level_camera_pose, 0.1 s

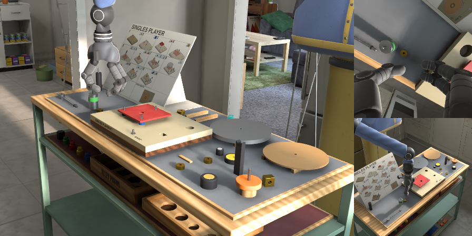R -238 412 1405, -1 100 2, 93 1 -38, 33, tips 0 -28 159, 15 27 161, -15 27 161. Base. Camera 500, 1 33 94, 100 -3 0
R441603601499600502593501462033t500500500i500500500m500500500 B500500500

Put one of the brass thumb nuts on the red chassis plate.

R438604604499600501598501478033t500500501i500499500m500499500
